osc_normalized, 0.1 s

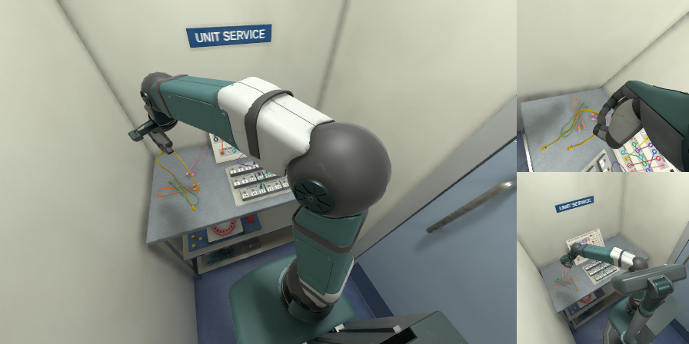R 504 287 386, 0 0 -100, 86 52 0, 0, tips 18 38 107, 19 52 108, 7 45 63. Base. Head -19 47. Camera 15 147 740, 65 -22 -73, -32 -95 0

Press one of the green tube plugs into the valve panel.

[0.001, 0.000, 0.004, 0.000, 0.000, 0.000, 1.00, 0.000, 0.000, 0.000, 0.000, 0.000, 0.000, 0.000, 0.000, 0.000, 0.000, 0.000, 0.000, 0.000, 0.000]
